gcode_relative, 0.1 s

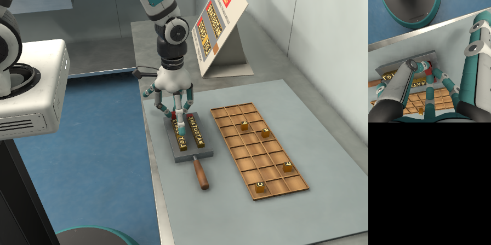R 435 97 62, -4 -2 -100, 93 36 -5, 15, tips 0 -14 147, 110 -35 132, 9 12 146, -9 15 147, -111 -36 131. Base. Camera 345 -717 656, 11 78 -61, 98 -17 -4

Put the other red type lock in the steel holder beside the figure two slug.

G91 G1 X-0.4 Y-0.7 Z-4.0 A0.0 B0.0 C0.0 S0.2
